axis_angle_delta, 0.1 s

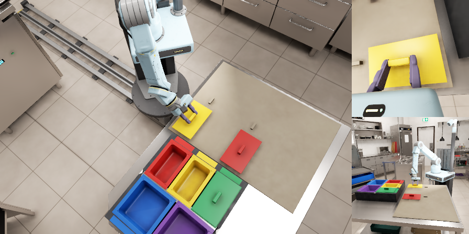R 598 91 34, 57 51 -65, 66 -75 0, 43. Camera 1095 -10 1081, -45 4 -89, 20 98 -6

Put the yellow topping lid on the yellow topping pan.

position: 0.0 0.0 0.6; gripper: 3.4
